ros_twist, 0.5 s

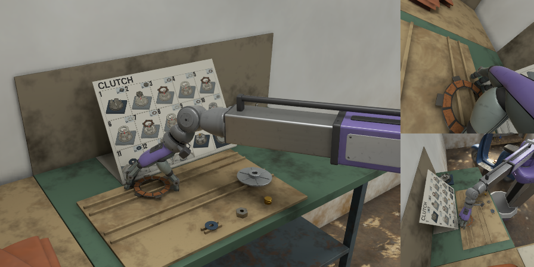R 659 527 18, 0 -1 -100, 50 87 -1, 93, tips 15 -16 118, 24 117 112, 3 114 118, -14 113 116, -31 105 96. Base. Camera -258 863 656, 80 -42 -44, -46 -89 1

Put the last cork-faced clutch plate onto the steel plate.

twist: {linear: {x: 0.000, y: 0.000, z: 0.073}, angular: {x: 0.00, y: 0.00, z: 0.00}}
gripper: {position: 0.093}
thumb: {thumb_x: 0.012, thumb_y: 0.000, thumb_z: 0.001}
index: {index_x: 0.000, index_y: 0.020, index_z: -0.014}
middle: {middle_x: -0.001, middle_y: 0.002, middle_z: 0.000}
ring: {ring_x: -0.002, ring_y: 0.016, ring_z: -0.008}
little: {little_x: -0.002, little_y: 0.005, little_z: -0.004}
cmd_vel: {linear: {x: 0.000, y: 0.000}, angular: {z: 0.000}}
